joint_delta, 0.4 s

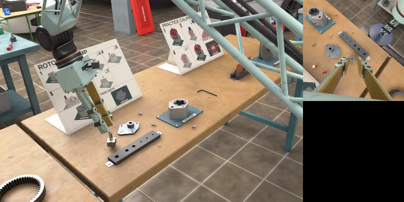R joints 0 54 84 -12 62 -29, 824 -65 102, -32 -18 -93, -59 80 5, 32. Torso joints 164. Base. Camera 60 378 644, 66 -58 -47, -68 -73 -6

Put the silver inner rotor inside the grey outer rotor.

R548423663607238491500 B500500500
